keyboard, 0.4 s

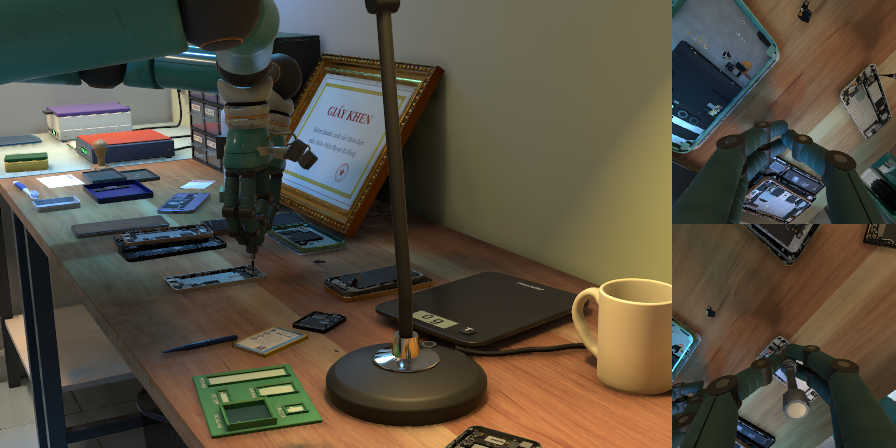R -121 321 1230, 1 100 0, -34 0 -94, 4, tips 0 -10 145, 12 9 146, -12 13 146. L -137 353 1381, -20 95 -23, -34 -29 -90, 0, tips 0 6 145, 12 -4 146, -12 -3 146. Base. Camera 391, -1 25 97, 100 2 0

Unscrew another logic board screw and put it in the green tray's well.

R> r2 s2 e36 x4 middle 0 -1 0
